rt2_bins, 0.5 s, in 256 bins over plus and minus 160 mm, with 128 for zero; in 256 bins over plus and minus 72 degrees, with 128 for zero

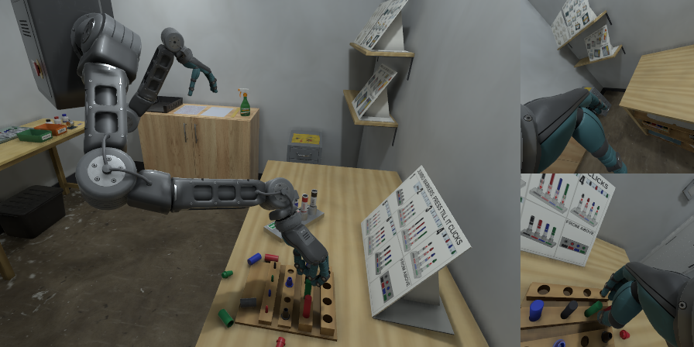R 270 -694 118, -1 0 -100, 16 -99 0, 28, tips 15 25 124, 24 68 126, 6 69 125, -10 40 66. L 454 70 420, 0 0 -100, -100 0 0, 96, tips 15 12 123, 21 -106 124, 4 -106 125, -13 -107 122. Camera -189 -1026 669, 59 67 -44, 76 -65 2

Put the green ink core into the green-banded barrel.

0 131 128 113 128 128 128 180 128 128 128 128 128 128 128 128 128 128 128 128 128 128 128 128 128 128 0 128 128 128 128 128 128 128 128 128 128 128 128
